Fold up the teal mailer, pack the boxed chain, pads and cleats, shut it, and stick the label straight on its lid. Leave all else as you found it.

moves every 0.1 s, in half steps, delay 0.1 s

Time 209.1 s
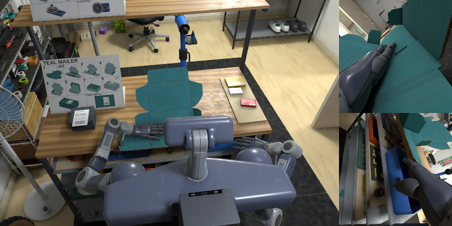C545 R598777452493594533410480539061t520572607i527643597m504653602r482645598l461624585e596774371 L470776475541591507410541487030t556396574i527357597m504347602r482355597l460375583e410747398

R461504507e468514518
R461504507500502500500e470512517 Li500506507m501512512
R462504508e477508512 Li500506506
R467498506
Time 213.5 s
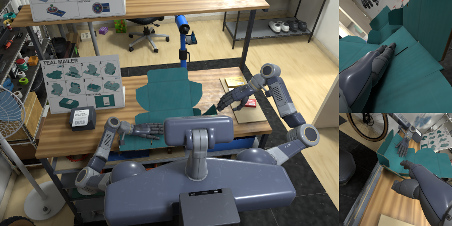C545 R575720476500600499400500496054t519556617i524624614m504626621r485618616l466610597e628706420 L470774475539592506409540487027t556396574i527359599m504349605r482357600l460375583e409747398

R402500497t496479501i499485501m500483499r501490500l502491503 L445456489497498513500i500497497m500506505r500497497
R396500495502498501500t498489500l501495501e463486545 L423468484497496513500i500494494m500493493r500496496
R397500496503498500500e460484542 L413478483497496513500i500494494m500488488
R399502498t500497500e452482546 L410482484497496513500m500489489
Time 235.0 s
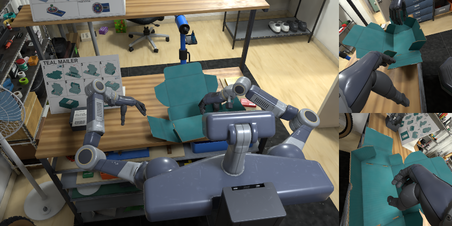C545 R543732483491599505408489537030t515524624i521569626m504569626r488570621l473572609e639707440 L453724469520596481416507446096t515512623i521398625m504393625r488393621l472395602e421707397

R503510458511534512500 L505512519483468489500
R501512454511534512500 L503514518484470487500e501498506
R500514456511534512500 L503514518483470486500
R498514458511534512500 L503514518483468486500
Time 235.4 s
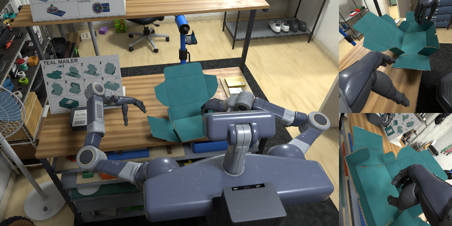C545 R543733475486598517421479557029t515525624i521569626m504569625r488570621l473572609e646706434 L454727474534591475431505427096t515512623i521398625m504393625r488393621l472395602e421709397

R498514458511534512500 L505514519483470489500
R498512458512534510500 L503514518483470489500
R500512459512534510500 L505514519484470487500
R500512459511534512500e454508535 L505514517483470486500
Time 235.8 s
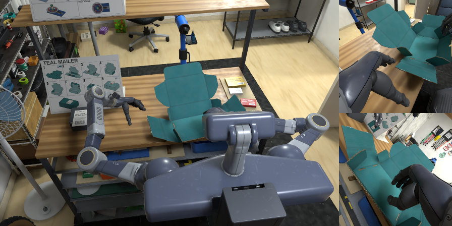C545 R542736465484594531443465574029t515525624i521569626m504569625r488570621l473572609e643710437 L455730479550582473453499412096t515512623i521398625m504393625r488393621l472395602e421712397

R498514458511536512500e435506548 L505514517482468488500
R498512458512536510500 L505514517483468489500
R497518466511532509500 L505514517483470489500e498500496
R495528481509526508500 L505514517482470488500e498496496
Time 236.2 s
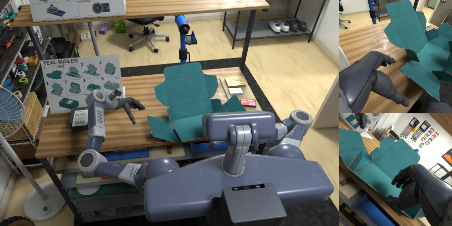C545 R542738458485590542464456582029t515525624i521569626m504569625r488570621l473572609e632712445 L456732483562574475472491404096t515512623i521398625m504393625r488393621l472395602e421714396

R495538496508518506500 L506514518483470486500
R496544515503510503500 L506514518484470487500
R496546527 L509520523485472490500
R494544529e515502494 L515534533486476491500
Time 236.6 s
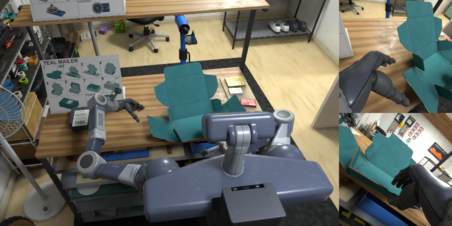C545 R540745457487587548478450584029t515525624i521569626m504569625r488570621l473572609e621717449 L457735487574564481493480402096t515512623i521398625m504393625r488393621l472395602e421715395

R495534522 L518546541489482494500
R500518510 L520550542
L520550542
L520550539
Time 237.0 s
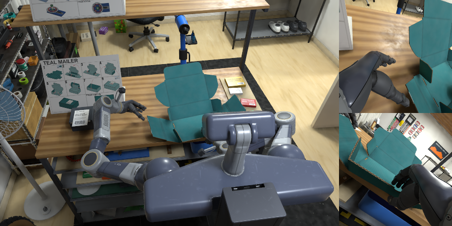C545 R539752462487587548478450584029t515525624i521569626m504569625r488570621l473572609e623718448 L461743496580559487505472404096t515512623i521398625m504393625r488393621l472395602e424718400

L517538530
hold
L502502501
Le499490502
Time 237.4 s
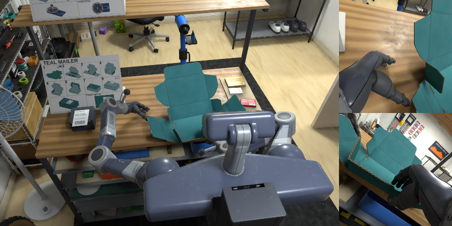C545 R539752462487587548478450584029t515525624i521569626m504569625r488570621l473572609e623718448 L464751503579559487504472404096t515512623i521398625m504393625r488393621l472395602e428721406

hold
hold
hold
hold
hold
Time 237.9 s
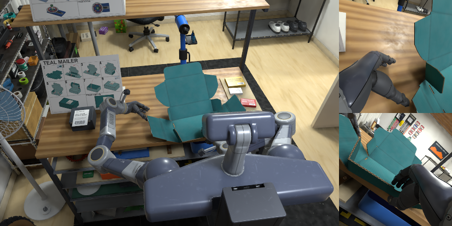C545 R539752462487587548478450584029t515525624i521569626m504569625r488570621l473572609e623718448 L464751503579559487505473404096t515512623i521398625m504393625r488393621l472395602e427721406

L503500500
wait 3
R500502500t500504500i500493500m500495500r500496500l500495500
R499502502
Rt500504500i500493499m500495500r500495500l500495500
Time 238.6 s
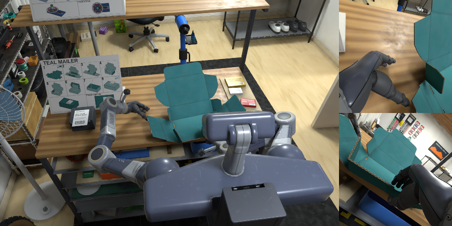C545 R539752462487587548478450584027t515525624i521567626m504568625r488569621l473571609e623718448 L464751503579559487505473404096t515512623i521398625m504393625r488393621l472395602e428721406

Rt500504500i500493499m500495500r500495500l500495500
Rt500504500i500494500m500495500l500495500
Rt500504500m500494500r500495500l500495500
Rt500504500i500495500m500494500r500495500l500495500
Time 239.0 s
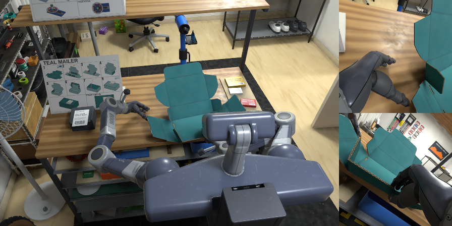C545 R539752462487587548478450584012t515531624i521557626m504560626r488562621l472563609e623718448 L464751503579559487505473404096t515512623i521398625m504393625r488393621l472395602e428721406

Rt500504500i500494500m500494500r500495500l500495500
Rt500504500m500494500r500495500l500495500
R502502501498500499500t499504500m500495499r500495500l500495500
R498498512487500497500t499501500i499497499m500499499r500495500l500495500
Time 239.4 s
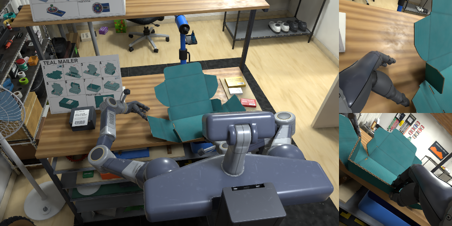C545 R539752462487587548478450584003t516535624i522552626m504553626r488557622l472557609e623718448 L464751503579559487505473404096t515512623i521398625m504393625r488393621l472395602e428721406

R494492521474502494500t501512496i499491497m500498498r500492500l500493500
R491492524468504492500t503524490i498486494m500495497e493478505 L501500498
R489494520465506492500t504533484i498481491m500492496
R490496518465508492500r501494497
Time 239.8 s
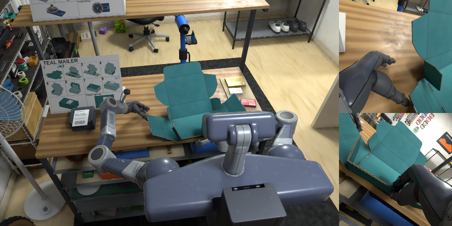C545 R538751466492594533477466591000t515537624i521550626m504551624r487550622l472550609e623716448 L464751503579560487505473404096t515512623i521398625m504393625r488393621l472395602e428721406

R492498516465508495500t505532484i499481491m501492496r502493497
R490500515465510495500
R492502516467510493500m501493497r501494497
R492502516467510493500e468488510
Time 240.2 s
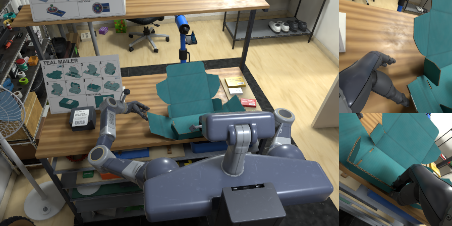C545 R535750469499600504483495598000t516537624i522550625m504550624r488549622l472549609e617715451 L464751503579559487505473404096t515512623i521398625m504393625r488393621l472395602e427721406

R490502515470508496500e472490509
R495506509481506498500e485492506
R502512501493502499500
R504514501
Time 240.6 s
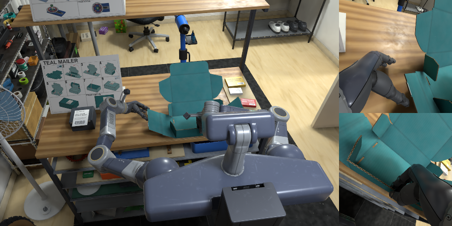C545 R533750472502599487488513598000t516537624i522549625m504550624r487549622l472549609e613714452 L463751503579559487505473404096t515512623i521398625m504393625r488393621l472395602e427721406

R503518503
hold
Ri497483492m501495498r501497498
hold
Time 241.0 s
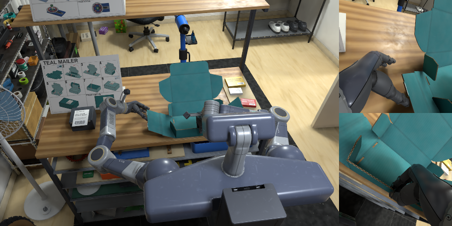C545 R533750472501599487488513598000t515536624i522548625m504549624r487548621l472549609e613714452 L464750503579559487505473404096t515512623i521398625m504393625r488393621l472395602e428721406

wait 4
L502502501
hold
hold
hold
L517500504494502501500
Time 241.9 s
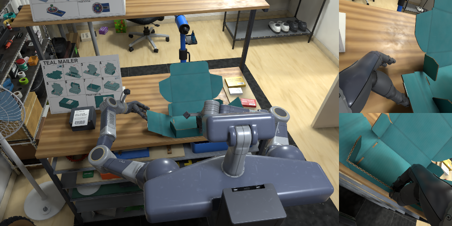C545 R533750472501599486488514598000t515536624i522548625m505549624r488548621l472549609e613714452 L464751503579559487505473404096t515512623i521398625m504393625r488393621l472395602e428721406

R504516501498502499500 L536498509492506501500
R503516505488500498500 L547496512489508501500
R502518510480500496500 L544496513487508503500e524474540
R501518511477500497500 L542496511487508503500e524468537
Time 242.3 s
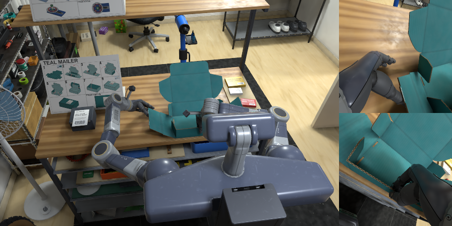C545 R533750473502598481488519597000t516536624i522548625m505549624r488548621l472549609e613714452 L471750504578559479501466406096t515512623i521398625m504393625r488393621l472395602e430719411

R502518510477500497500 L545496511487508503500
R502516504486500499500t504534483i498485493m500496498r501498499 L545496511487508503500
R503516500 L545496511489508501500
L544496510489508501500
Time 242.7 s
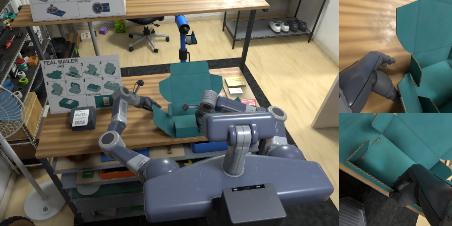C545 R533750474503595469488532594000t515536624i520548625m504548624r488548621l472549609e610714453 L481749507575557468495456410096t514512623i521398625m504393625r488393621l472395602e438714422

L544496510487508503500t501500500
L545496511487508503500
L545498511487508503500t502500500
L544496513490506502500
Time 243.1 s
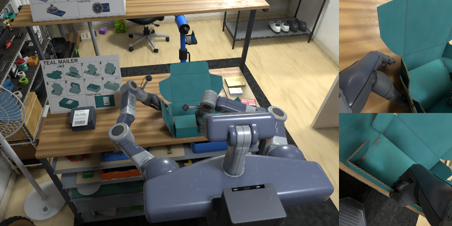C545 R533750474503595469488531594000t515536624i519548625m504549624r488548621l472549609e611714453 L489747509573555459490449415096t514513623i521398625m504393625r488393621l472395602e445712428

Rr500499499 L541496510492506501500
L528496494496498492500t503498501
L516492477507490482500i501495499e439516458
L508488465510486478500i502496499e423530443
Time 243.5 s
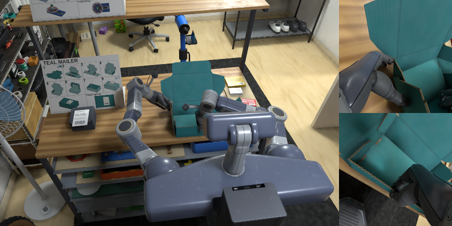C545 R533750474502595469488531594000t515536624i519549625m504549624r488548620l472549609e610714453 L496746509574551456488446417096t515512623i520397625m504393625r488393621l472395602e452710433

L509486464509484476500t502499500i502497499e436538443
L510486469505486478500e454532452
Rt505534483i500483492r500499500 L510488472501488480500t501500500e466522459
L513492477500484484500t501501500i501501501
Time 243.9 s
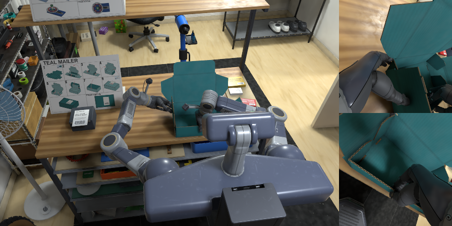C545 R533750474503595469488531594000t515536624i519549625m504549624r488548620l472549609e611714453 L498742503586540468489452413096t516511623i521392623m504392625r488393621l472395602e438718420

L515496481499480492500i501502501
L516500487498474496500m500504501
L519502492500468497500t500501500i501502501
L521502496503466500500t501501499
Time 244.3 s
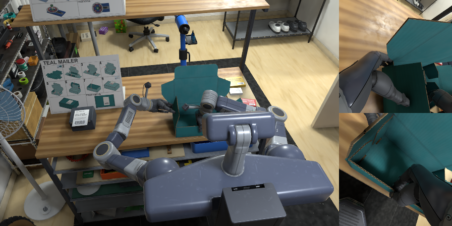C545 R533750474503595469488531594000t515536624i520549625m504549624r488548621l472549609e611714453 L500741501593534487505453412096t514512623i522394624m504391625r488392621l472395602e430722409

L522504495504468501500i500501500m500505500
L522508492512470502500i499501500m500505500r500501501e477478471
R503516497498500499500 L522514489519472505500e477472471
L521516486526478509500t502498501i499500500r500502501e482470478
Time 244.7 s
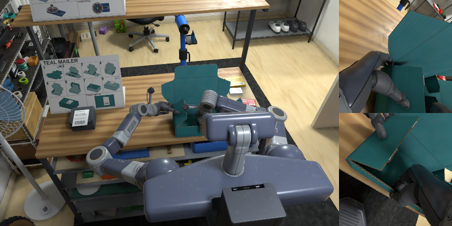C545 R533750474503595469488531594000t515536624i520549625m504549624r488548621l472549609e611714453 L503742501593535511526460412096t516514622i522395624m504393625r487392622l472395602e425719402

L520516485528486507500t501497501m500504501e485470483
L516512487519494505500t499497501
Lr500503500
Lt496499501
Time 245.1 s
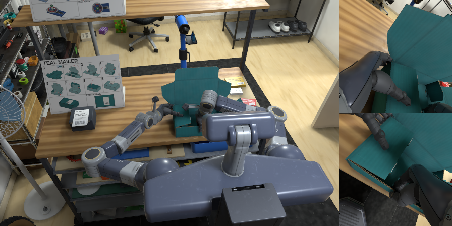C545 R533750474503595469488532594000t515536624i520549625m504549624r488548621l472549609e611714453 L505744499591536522533474409096t519511623i521393624m504393625r487392621l472395602e423715400

Lt496500500m501504501
Lt495501500r501504501
Lt495502499i500503501m501504502
Lt495502499r501504502
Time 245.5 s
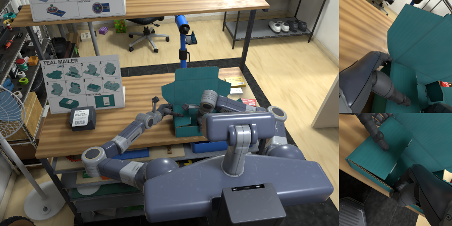C545 R533750474503595469488532594000t515536624i520549625m504549624r488548621l472549609e611714453 L505744499591536522533474409096t517512623i521393624m504394625r487392621l472395602e423715400

Lt494501499
Li500503501r501505502
Lt494501499i500504501m500503500
Ri499484493m500497499r499500500 Lt494501499i500505502
Li500506502
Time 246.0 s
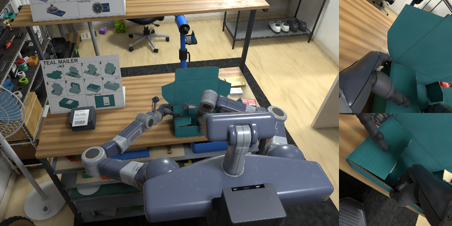C545 R533750474503595469488532594000t515536624i520549625m504549624r488548621l472549609e610714453 L505744499590536523533473410096t516513623i521394624m505395626r487392622l472395602e423715400

Li500506501
Ri497486494r501499500 Lt494500499i500507501m500501499
Li501506501r501505501
R501514496t503525489i497491496m500498499 L507508498497500503500t494499500i501505502
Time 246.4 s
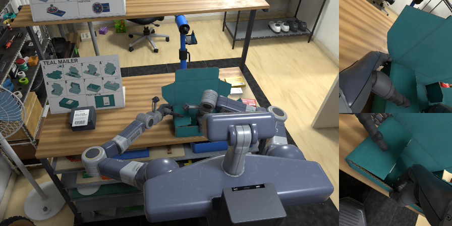C545 R533750474503595469489532594000t516536624i523548625m504549624r487548621l472549609e611714453 L505744500590536523533473410096t515513622i520399625m504396625r488392622l472395602e423715400

R501512493t501508498i499497499m500499500r499500500 L503510503491490511500t494498500i501506502m499500500
R502508491t500499500i500501500m500501500r499501500l500501500 L499510507485480519500i500507502r500505501
R502502491t500498500i501502501m500502500r499503500l500503500 L495510509481480523500t494495501i499507502m500498500
R502490491t500497500i501504501m500504500r500504500l500504500 L493508512480486525500t497493502i499504501r499502500
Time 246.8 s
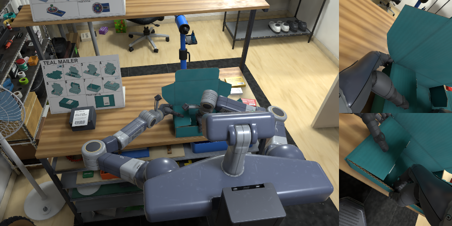C545 R533750474503595468489532594000t516534625i522549625m504549624r487548621l472549609e611714453 L505744501586543527542470414096t512516621i522403626m504396625r489395622l472395602e424706403

R502462488t500497500i501506501m500506500r500506500l500505500 L494506511479496526500t498491503r499497499
R504438488503498500500t499489500i500517500m500515501r500516500l499516500e493454505 L498506506476506527500t498490503i499500499r499496499
R516426493504492501500t499482500i499529497m500520501r500520501l500522500e517430498 L502506504474512528500t499489503i500491498e517474524
R532424502509486505500t499482500i498528496m500521501r500521501l500523500e538436492 L502504504473510527500t501490503i500490498r500498500e537464540
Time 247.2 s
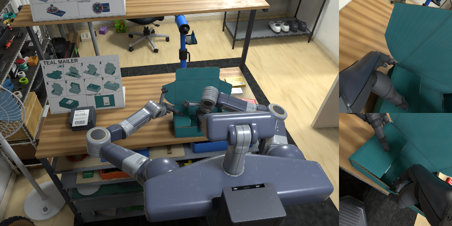C545 R534740472504595469487531594019t516527625i523560627m504561625r487561621l471561609e612705453 L504746502575564518550463421096t512515622i521406627m504394625r487395622l472395602e430696412

R547440512513480506500t500491499i498516498m500515500r501513500e551462485 L499506502473504527500t501491502i500490497
R556456520516474505500t500497500i499503501m500508500r501509500l501509500 L497504497473498527500t501492502
R559462522518472507500l501504500 L492504494474488525500
R558466521518472507500i500497501 L491504492475482524500t501494502
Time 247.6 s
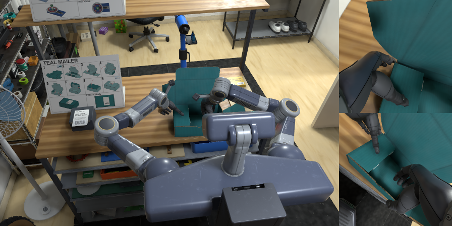C545 R543729475504598478473522594051t515514624i521582625m504579625r487578622l472580609e621701450 L503746501564576503554458427096t513510623i521397625m504394625r487393622l472395602e436689418

R558466521518472507500 L490502490475480524500
R558466521518474507500t500501500 L490502490480482522500
R558466521518474507500 L494504495489488514500
R552468519516474505500e541508472 L496504499495496506500t501495501
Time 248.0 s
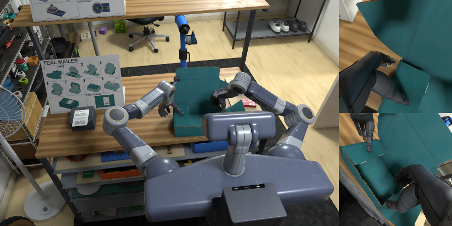C545 R555720481502600493453507588050t515514625i521579626m504579625r488580622l473582609e634704443 L501746499552586496569456443096t515509624i520398625m504394625r487393622l472395602e445683424

R531482510509484502500 Lt501496500
L496504499t501497500
R498502499500500500500
hold
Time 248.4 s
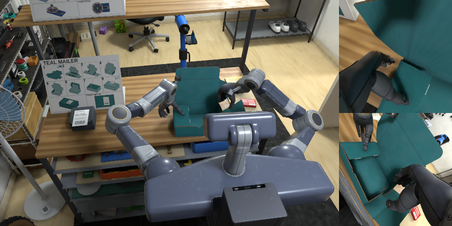C545 R563716483500600500442500582050t515514625i521579626m504579625r488580622l473582609e641706439 L501747499550586495571456445096t515509623i520398625m504394625r487393622l472395602e446682424

hold
Lt500498500
R497502497
hold
hold
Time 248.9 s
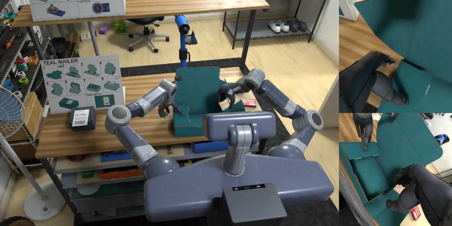C545 R562716483500600500443500582050t515514625i521579626m504579625r488580622l473582609e640706439 L501747499550586495571456445096t515510623i520398625m504394625r487393622l472395602e446682424

hold
hold
hold
hold
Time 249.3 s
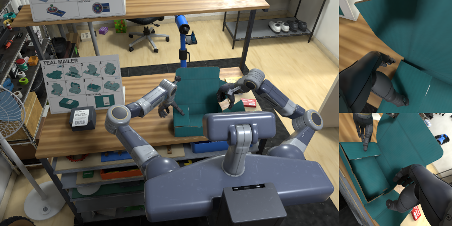C545 R562716483500600500443500582050t515514625i521579626m504579625r488580622l473582609e640706439 L501747499550587495571456445096t515510623i520398625m504394625r487393622l472395602e446682424

hold
hold
hold
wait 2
R508504499503498503500t500501500i500499500r500497500l500497500 L500502497500492503500t500485503i501504500m500507500r500507500l500505503
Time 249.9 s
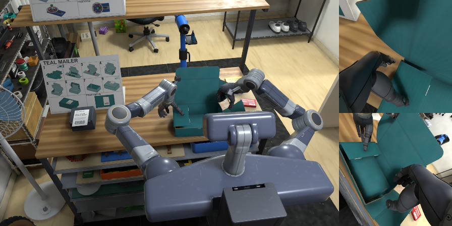C545 R562716483500600500443500582050t515514625i521579626m504579625r488580622l473582609e640706439 L501747499550587495571456445096t515510623i520398625m504394625r487393622l472395602e446682424

R518508500506496508500t500507499i500496500m500498500 L501500496496486505500t500481502i501510500m500513500r500512500l500509505
R531510500508492512500t500503500i500497500m500497500l500498500 L500498490495480506500m500513500r500512500
R540512502511490514500t500507499i500496499m500498500l500499500 L498500483496474505500t500487500i500505498m500512500r500512500l501509504e516478503
R544514500513488516500t500499500i500500499m500498500 L498500480496470505500t500503500i500507499m500512500r500512500l501510503
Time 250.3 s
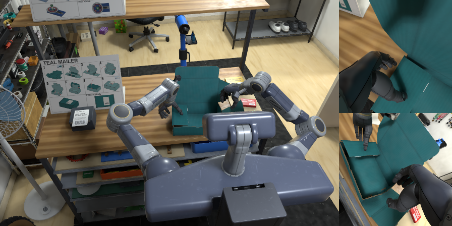C545 R567717484493600505439492579043t515518624i521576626m504577625r488577622l473579609e644712436 L501746498548588499578457455075t515498624i521408626m504407625r488405622l472404606e448681425

R542514498515488517500i500501500m500499500 L499500479493470505500i500511500m500512500r500512500l500511502e511496506
R543514501516490515500 L501500480495470503500t499496500i500501500m500499500r500504500l500504501e508508509
R543514501516490515500 L502500481495470503500t499486500i500501500m500497500r500501500l500501500
R543514501513488516500 L504500480493472502500t499485500i499500500m500498500r500500499l500501500
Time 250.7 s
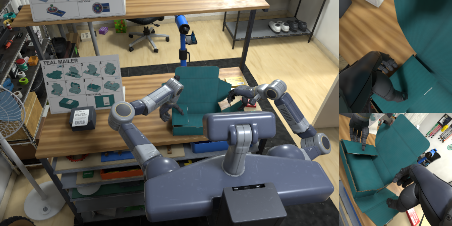C545 R576720485480597515435475572043t515518624i521576625m504576625r488577622l473579609e651726425 L501746494545589506587457476068t516498624i521415626m504415625r488417622l472414609e450679426

R543514501513488516500e504550457 L504500480493472502500t499486500i500504500r500501500
R543514501513488516500e503542458 L504500483493470502500t499487499i500505500m500504500r500503500l500503500
R542514503513488516500 L503500484493472502500t499493500i500503500m500504500r500504500l500504500
R542516503513490516500 L503500490496484502500t499494500i500503500m500505500r500505500l500505500
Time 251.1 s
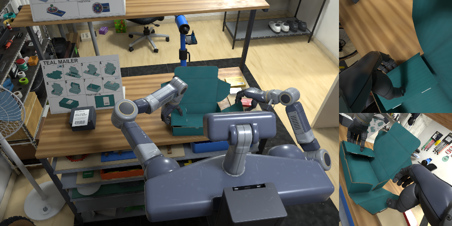C545 R586723486465591523433458561043t515518624i521576625m504576625r488577622l473579609e651742412 L502745491542590512591458500051t516485624i521419625m504417625r488419621l473418609e453678428

R540516502513490516500 L501500496t499495500i500504500m500504500r500505500l500505500
R541514500515488517500 L503500497t500494499m500504500r500501500l500504500
R543514501516488515500 L505498497t500493499i500504500r500501500l500503500
R544514503514488514500 L505498497m500503500l500502500
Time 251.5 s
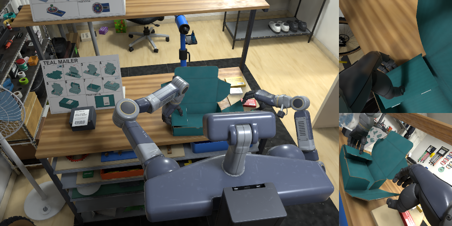C545 R595725487452583530434444550043t515518624i521576625m504576625r488577622l473579609e647751406 L503744490541590512591458502047t516483624i521421626m504420625r487421622l472423609e454678428

R543516501513488516500 L504498498500500503500m500504499l500502500
R542516503513490516500 L503498500t499497500l500502500
R542516503513490516500 L501498498t499499500
R542520503513488516500 Lm500502500
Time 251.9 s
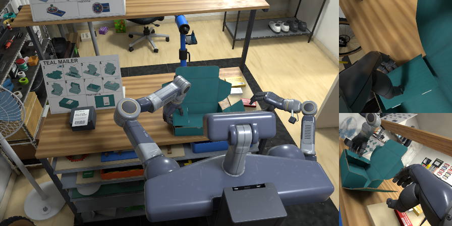C545 R605728488440573533438431539043t515518624i521576625m504576625r488577622l473579609e644756404 L503743490540591512591459502045t515482624i521422626m504422625r487421622l472425609e455677429

R537526505514488514500e497502503 L500502497500500503500t500499500i500501500
R524538509510492510500 L501508498499500514500t499500500
R511552512505494507500 L504514498500500526500
R500556513 L504520498500500526500t500502500i500499500m500498500r500499500l500493500
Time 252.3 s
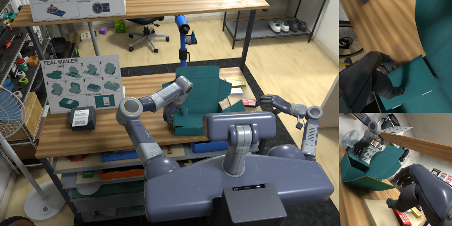C545 R610734490432565534442424530043t515518624i521576625m504576625r488577622l473579609e642758403 L503744490534593511594466502045t515483624i521423626m504423625r487421622l472425609e457677430

R493554512 L503524497498500522500t500503500i500498500
R481544508 L500526497499500517500
R477528502 L500522497500500513500
R487512500 L500514497
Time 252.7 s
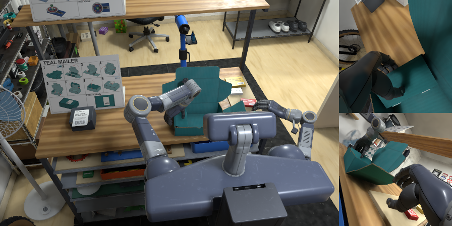C545 R607745492431564533443423529043t515518624i521576625m504576625r488577622l473579609e638762403 L504748490519598511598481503050t515486624i521421626m504421625r487420622l472419609e465678434

L498508499
hold
R498500499 L498502499500500500500
hold
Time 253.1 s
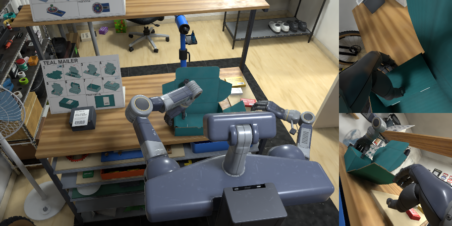C545 R607745493431564534442423529043t515518624i521576625m504576625r488577622l473579609e638762403 L504749491518598511598481503050t515487624i521421626m504421625r487420622l472419609e466679434

hold
Lt500499500
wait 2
R497502497 L497506497
R493504497 L497510497500500503500t500498501
R483508496 L497516497501500508500
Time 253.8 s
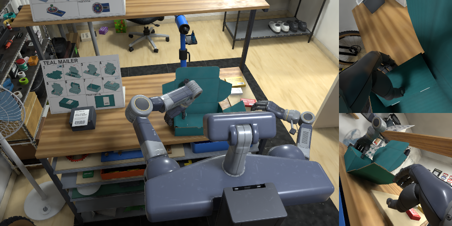C545 R607746493431564534442423529043t515518624i521576625m504576625r488577622l473579609e638762403 L504749491518598511598481502050t515487624i521421626m504421625r487420622l472419609e466679434

R473510499 L498522496499500514500
R477508499 L500526497498500519500t500498500
R488504498 L498528499499498520500
L497520497500498516500
